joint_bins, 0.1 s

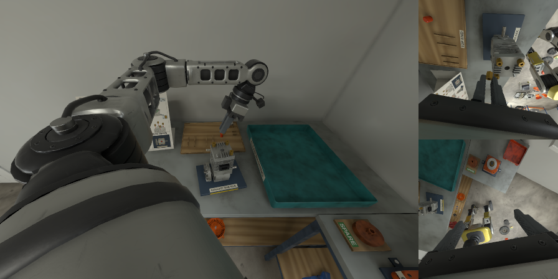R joints 159 39 -121 92 -40 106 -134, 346 -208 541, 0 0 -100, 0 -100 0, 110. L joints 91 62 -92 96 95 -112 -3, 381 366 239, -36 16 -92, -59 -80 9, 12. Torso joints 478. Base. Head 53 42. Camera 90 67 558, 45 59 -67, 80 -60 0

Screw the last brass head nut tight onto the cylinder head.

128 127 128 127 128 129 128 255 144 128 108 137 147 131 163 16 127 128 128 128 128 128
